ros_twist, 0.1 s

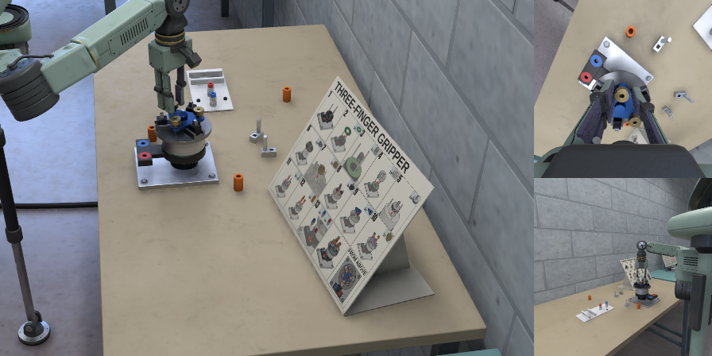R 610 -34 159, 0 0 -100, 61 79 0, 28. Base. Camera 923 -1684 1139, -5 81 -58, 100 8 3

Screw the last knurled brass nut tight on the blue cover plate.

twist: {linear: {x: 0.003, y: 0.002, z: 0.002}, angular: {x: 0.02, y: -0.01, z: 2.12}}
gripper: {position: 0.028}
cmd_vel: {linear: {x: 0.000, y: 0.000}, angular: {z: 0.00}}
